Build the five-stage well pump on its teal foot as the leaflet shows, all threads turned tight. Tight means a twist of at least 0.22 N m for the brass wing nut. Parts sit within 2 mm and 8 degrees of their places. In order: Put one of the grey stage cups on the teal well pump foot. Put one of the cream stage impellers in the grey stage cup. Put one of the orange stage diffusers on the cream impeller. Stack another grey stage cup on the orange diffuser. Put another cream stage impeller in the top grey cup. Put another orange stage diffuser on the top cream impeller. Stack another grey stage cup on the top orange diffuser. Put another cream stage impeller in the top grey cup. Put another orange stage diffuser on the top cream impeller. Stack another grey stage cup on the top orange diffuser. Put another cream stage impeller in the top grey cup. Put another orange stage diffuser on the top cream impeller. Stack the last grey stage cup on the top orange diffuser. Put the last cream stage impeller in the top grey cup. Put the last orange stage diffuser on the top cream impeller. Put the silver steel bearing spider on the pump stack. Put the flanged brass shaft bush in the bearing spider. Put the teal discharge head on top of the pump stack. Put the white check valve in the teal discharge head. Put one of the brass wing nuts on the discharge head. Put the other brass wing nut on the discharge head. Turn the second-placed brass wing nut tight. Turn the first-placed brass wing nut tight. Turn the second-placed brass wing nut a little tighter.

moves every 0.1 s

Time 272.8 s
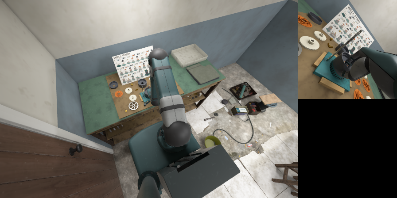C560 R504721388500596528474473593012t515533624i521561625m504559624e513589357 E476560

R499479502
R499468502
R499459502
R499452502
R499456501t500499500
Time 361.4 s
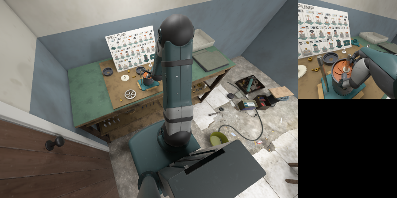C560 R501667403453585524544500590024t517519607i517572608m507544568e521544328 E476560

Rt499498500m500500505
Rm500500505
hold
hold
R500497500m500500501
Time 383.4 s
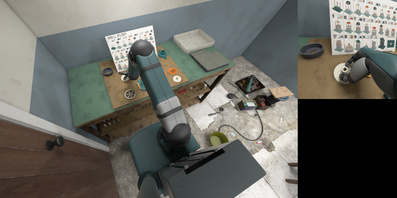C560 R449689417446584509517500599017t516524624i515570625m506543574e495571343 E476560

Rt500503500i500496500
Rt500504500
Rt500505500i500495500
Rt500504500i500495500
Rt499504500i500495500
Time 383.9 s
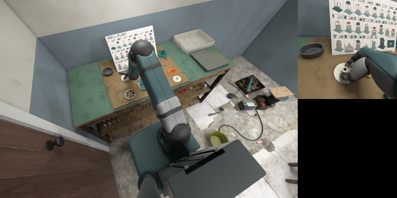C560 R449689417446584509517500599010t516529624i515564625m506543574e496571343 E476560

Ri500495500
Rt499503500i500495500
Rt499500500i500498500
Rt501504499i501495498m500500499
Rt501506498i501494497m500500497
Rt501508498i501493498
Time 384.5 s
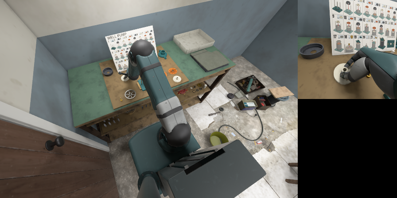C560 R449689417446584509517500599007t516530624i516561625m506544573e496571343 E476560

Rt500508498m500500497
Rt500506499i501494499m500500497
Rt500504499i501496499m500500497
Rm500500497
Ri500496499
R500500500500498498500
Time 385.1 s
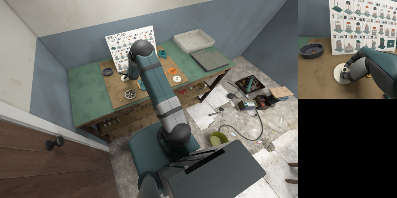C560 R449689417446584509517500599007t516530624i516561626m506544568e496571343 E476560

R500499500501496496500
R499499501501492492500
R498499501501489488500
R497499501501487486500
R498499501501486486500
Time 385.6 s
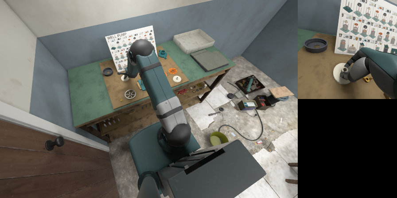C560 R448688417459591503502497600007t516530624i515561626m506544568e495570343 E476560

R498499501501486486500
R498499501501486487500
R497499500501485487500
R497500500501485487500
R497500500501486489500
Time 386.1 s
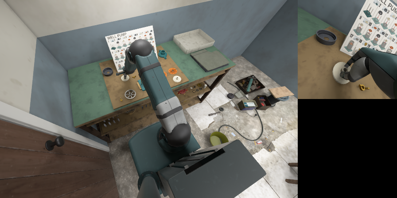C560 R448688417482598498475498597007t516530624i515561626m506544568e495570342 E476560

R498500500501489491500
R499500500500493494500
hold
R500500500499503502500
R501500500499508506500
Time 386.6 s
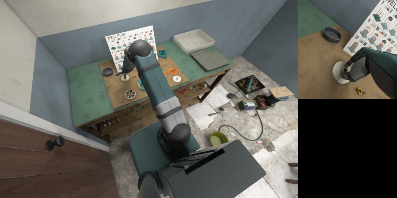C560 R448688417490599496466500594007t516530624i515561626m506544568e494570342 E476560

R502500500498512509500
R502500500497514510500
R502500500498511508500
R501500500499507506500
R501500500499504503500
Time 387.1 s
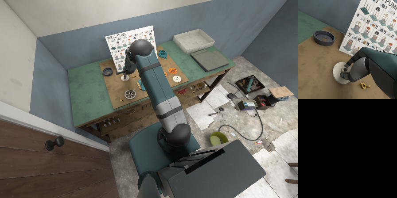C560 R448688417475597496484500599007t516530624i515561626m506544568e495570342 E476560

hold
hold
hold
R500493500
R502485500
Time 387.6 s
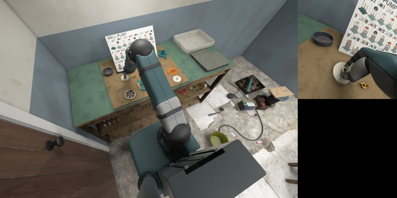C560 R448687417474597496485500599007t516530624i515561626m506544568e495569342 E476560

R509474499500501500500
R518465499500503500500
R527461499500504500500
R533462498500505500500
R536463498500506500500
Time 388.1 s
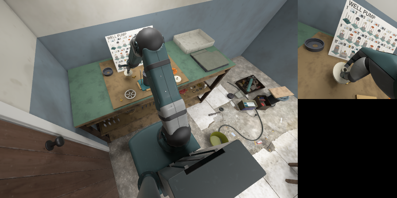C560 R460669417474597498492500600007t516530624i515561626m506544568e503556335 E476560

R536462498500506500500
R536462499500506500500i501494498
R536463498499506499500t499505499
R537464497499506499500t499506499i501493498m500500499
R539465494500507500500t500508498m500500498
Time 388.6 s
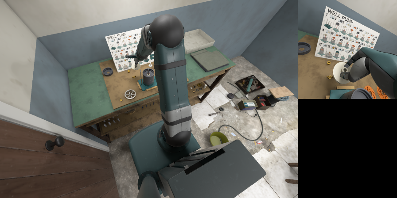C560 R479650415474597501503500600007t514530624i516560625m506544567e514542324 E476560

R540470489500507500500
R541476483500507500500m500501498
R540485477499506499500t501507499
R537493474499506499500
R526499479499504500500
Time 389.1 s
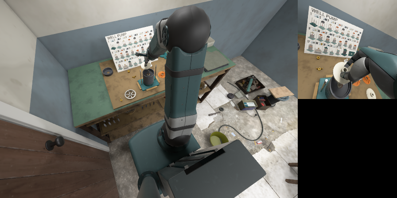C560 R498641405474597504515500599007t515530625i515560625m506545565e522533310 E476560

R515501487500503500500
R508501494t501506498i501494498
R505501497t501504499i501496499m500499500
Rm500499501
R501500499m500499502
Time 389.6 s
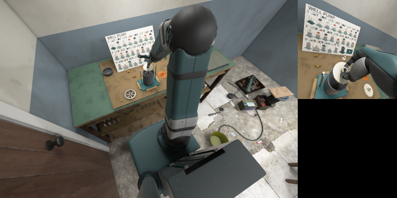C560 R501641402474597505516500599007t515530624i516561626m506544566e524532307 E476560

hold
hold
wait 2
R501506501500499499500
R501511502500498498500
R501515502
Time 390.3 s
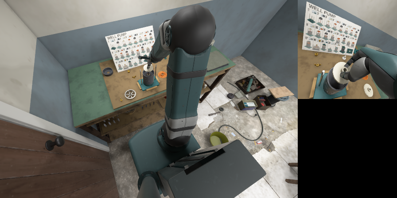C560 R501643403476597504515500599007t515530624i516561626m506544567e524532309 E476560

R500515501
R500514499
R500511500
R500509500
R500507500
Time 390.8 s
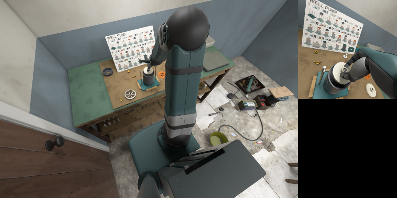C560 R501650403476597504515500599007t515530625i516561626m506544567e523534313 E476560

R500504500
hold
hold
hold
R500505500t502505499i500496499m500500501
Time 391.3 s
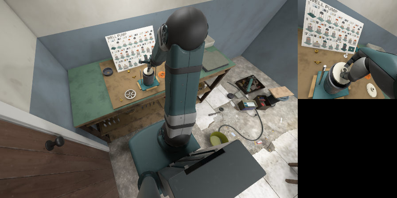C560 R501651403476597504515500599007t515530625i516561626m506544567e523535314 E476560

R500510500
R500515500
R500515500
R500513500
R500509501
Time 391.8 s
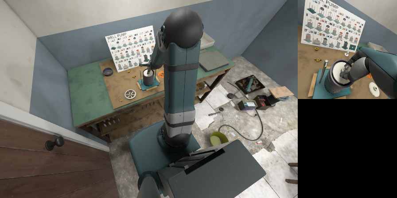C560 R501657403476597504515500599007t516530625i515561626m506544568e522537318 E476560

R500506500
R500504500
R500503500
hold
hold
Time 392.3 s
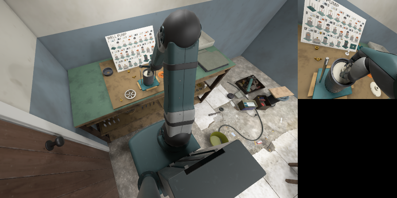C560 R501659403476597504515500599007t516530625i515561626m506544568e522538320 E476560

hold
Rt500503499i500498499
Rt499500500i500499500
Rt500498500i500502500
Rt500496500i499504500
Rt501493500i500508500m500500502
Rt500495500
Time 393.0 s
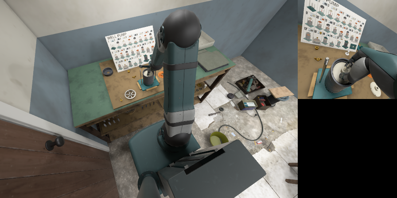C560 R501659403476597504515500599015t516525625i515566626m507544569e522538320 E476560

Rt499498500m500500502
Rt499501500i500501500m500500502
Rm500500502
Rm500500502
R500497500m500500502
R500493500m500500502
R500488500m500500502
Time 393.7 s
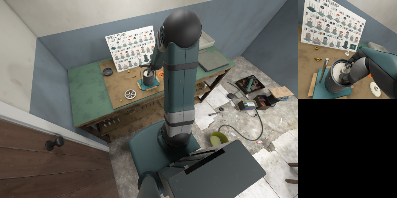C560 R501658403476597504515500599017t515525625i515569626m507544573e522538319 E476560

R500484500
R500484500
R500487500
R500492500
R500495501
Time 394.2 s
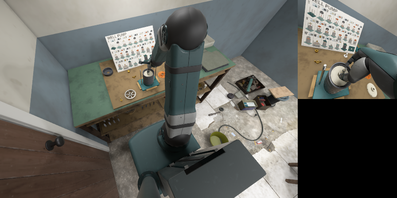C560 R501652403476597504515500599017t515525625i515569626m507544574e523535314 E476560

R500497501
hold
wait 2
Rt500499500i500502500
Rt499491501i499511501
Rt499478501i499524501
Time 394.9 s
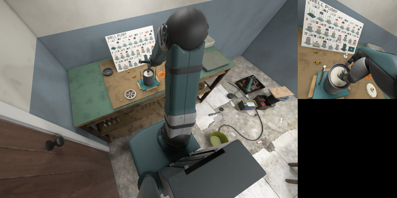C560 R501651403476597504515500599020t515523625i515572626m507544574e523535314 E476560

Rt500469500i500531499
Rt501471498i501526497
hold
hold
Rt500497499
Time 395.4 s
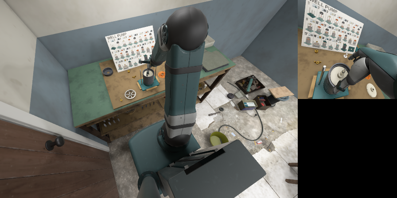C560 R501651403476597504515500599069t515490624i515604624m507544574e523535314 E476560

hold
hold
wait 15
R501492500t500516501i500487501
R504486500500501500500t500517500
R516486502501506502500t500515498i500488500
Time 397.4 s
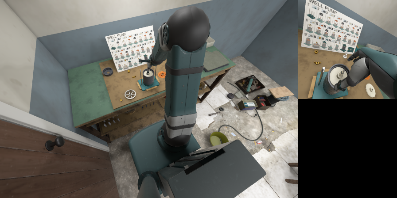C560 R502648403476597504515500599054t516500624i516594626m507544574e523534312 E476560

R529491505501511504500t500510492i500490489
R539501508502515505500t500512484i500488483
R543509510502516506500i500489484
R545516512503517506500t500505495i500497498
R546519515503516506500t500510497i501492499m500500498
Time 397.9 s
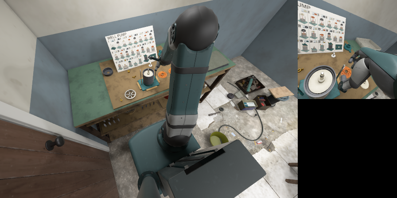C560 R520649407469594514539499592030t516515609i516578610m507544574e529535314 E476560

R545522519503515505500t499501500i500498499m499500500
R542524523503514505500t500509497i501490493m500500498
R538527527503512504500t501514496i502486492m500500497
R535528529503511504500t501498498i500503499m500500501
R533529530503510503500
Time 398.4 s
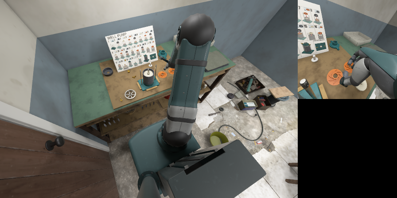C560 R538660418466591525558499581012t516528607i518565605m506544571e536545330 E476560

R532529531503509503500m500500502
R532530531503509503500m500500501
R531530531503508503500
R527532527503507503500
R523532522503506503500
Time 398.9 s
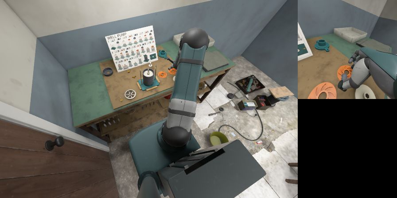C560 R554677436465587535571500570027t517518607i516576608m506543574e543562344 E476560

R514526514
R507517506501502500500
R503509501
R501505500
hold
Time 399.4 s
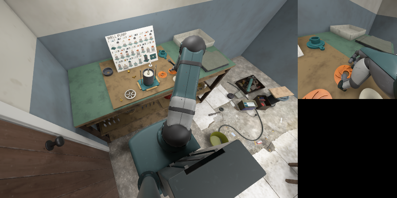C560 R558686440465586538573500568027t517518607i516576608m506543574e546570349 E476560

R500501500500500500500
hold
hold
R500506500
R500511500
R500514500
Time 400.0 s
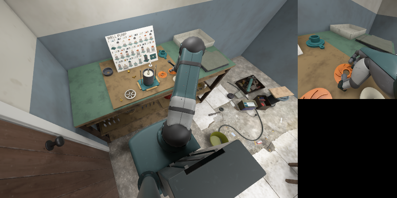C560 R558688440465586538573500568027t517518607i516576608m506543574e546572350 E476560

R500514500
R500512500
R500509500
R500505500
hold
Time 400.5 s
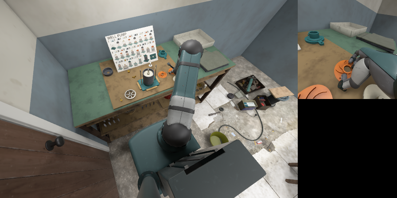C560 R558693440465586538573500568027t517518607i516576607m506543574e547576352 E476560

Rt499499500
hold
Rt500505500i500495500
R500501500
hold
Ri500495500
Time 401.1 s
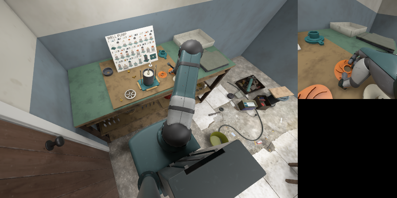C560 R558694440465586538573500568020t517522607i517571607m506543574e547576352 E476560

Ri501495500
Rt500501500
Rt499499500i500499500
Rt500501499i500499499m500500499
Ri500499499m500500497
Rt500503499i500497499
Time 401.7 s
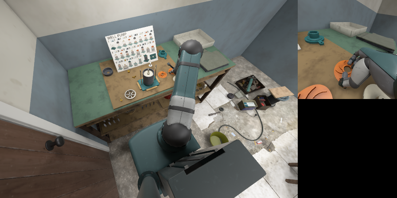C560 R558694440465586538573500568016t517524606i517567607m506543572e547576352 E476560

Rt500502500m500500497
Rt500502500m500500497
Ri500498500m500500497
R500499500t499501500
R500492500
R499482499
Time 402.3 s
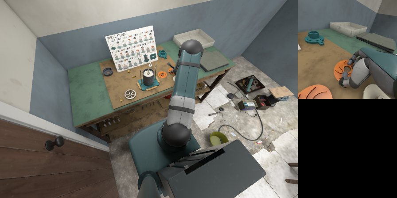C560 R558693440465586538573500568015t517525607i517567608m506543568e546575351 E476560

R492469495500499500500
R483460490500497500500
R476455485500496500500
R473455483500496500500
R471455482500495500500
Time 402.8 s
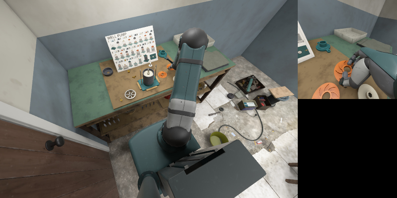C560 R550673434464586536570500571015t517525607i517567608m506543568e541558342 E476560

R470455483500495500500
R469454482499495500500t501502499i501496499
R469455482499495500500
R466459480500494500500m500501499
R463464479500494500500
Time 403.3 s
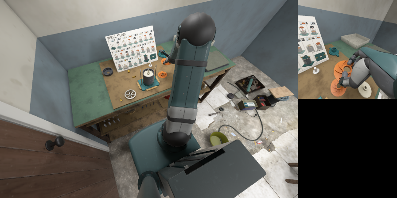C560 R535650424461586533564499577015t518525607i518567608m506544568e534541325 E476560

R459471476500493500500t499502499
R455478473499491500500
R452487472499490500500
R451494472499490501500
R452502472500490501500
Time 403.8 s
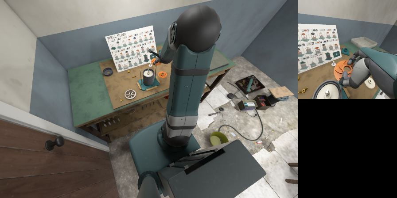C560 R513640410456586526551500586015t517525607i518567608m506544567e527533310 E476560

R457506475500490501500
R471511484
R485513493500497500500
R494511498m500500499
R497506499t500501499
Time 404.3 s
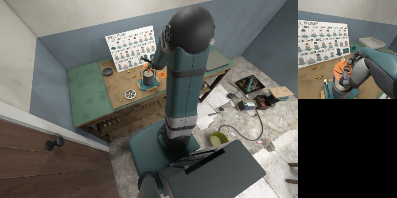C560 R501645403454586522543500590015t517525607i518567608m506544567e524533310 E476560

R498503499m500499500
R499502500500500500500i500497499m500499501
hold
hold
hold
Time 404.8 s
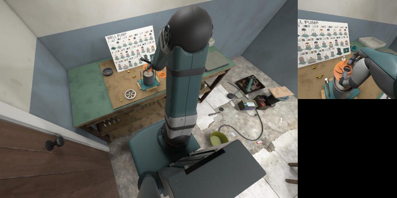C560 R500646403453586522543500591015t517525607i517567608m506543567e524533311 E476560

R501504500
R501509500
R501517500
R500523500
R500525501
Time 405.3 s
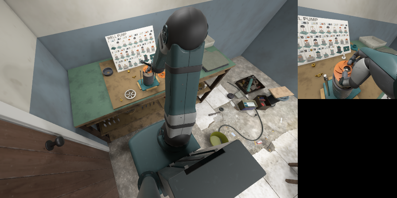C560 R500652403454586522543500590015t517525607i517567608m506543567e523536316 E476560

R500523501
R501517500
R501511499
R500506499
R500504500
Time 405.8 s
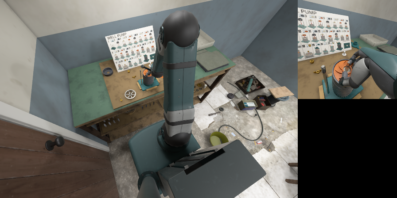C560 R500660403454586522543500590015t517525607i517567608m506543567e522540322 E476560

hold
R500501500
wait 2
Ri500498499
Rt500501500i500499500
Rt500498500i500502500
Rt500495501i500505500
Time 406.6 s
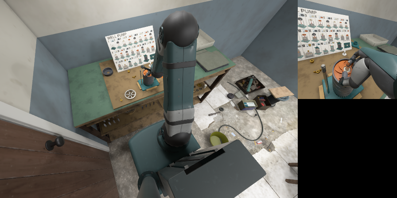C560 R500661403454586522543500590015t517525607i517567608m506543567e522540323 E476560

Rt499492501i499509500m500500502
Rt499495500m500500504
Ri499504499m500500505
Rm500500504
Rt500500499m500500503
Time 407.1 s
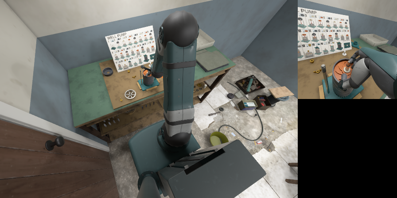C560 R500661403454586522543500590026t516519607i516575607m506543573e522540323 E476560

hold
R500497500
R500493500
R501486500
R501480500
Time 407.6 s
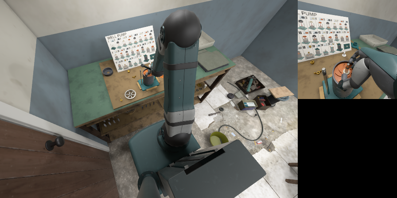C560 R500657403454586522543500590026t517519606i516575607m506543574e522539320 E476560

R500480500
R500484500
R500489500
R500493500
hold
